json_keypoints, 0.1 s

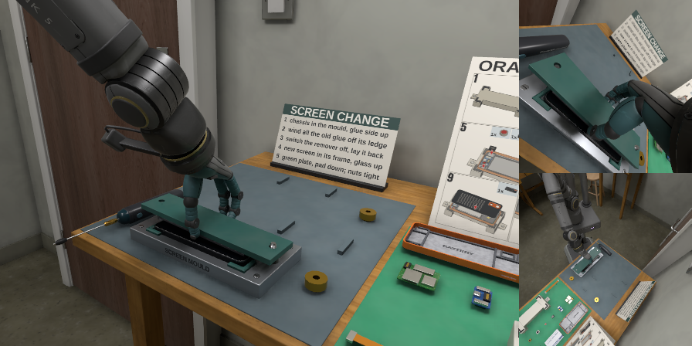R 442 -50 43, -3 -3 -100, 92 38 -4, 51, tips 13 8 104, 17 71 105, 3 72 105. Base. Camera 240 -469 286, 52 78 -34, 83 -55 2
{"arm": {"points": [445.7, -45.9, 162.8, 409.1, -63.4, 44.5, 474.4, -36.3, 41.4], "thumb": [13.0, 8.2, 104.4], "index": [17.4, 71.3, 105.3], "middle": [3.4, 71.8, 105.3]}, "base": [0.0, 0.0, 0.000]}

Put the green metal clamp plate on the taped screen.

{"arm": {"points": [447.1, -46.6, 163.6, 417.1, -60.9, 44.9, 469.3, -40.3, 42.5], "thumb": [14.7, 28.3, 101.5], "index": [17.7, 58.9, 104.4], "middle": [3.5, 64.2, 104.4]}, "base": [-0.1, -0.1, 0.000]}
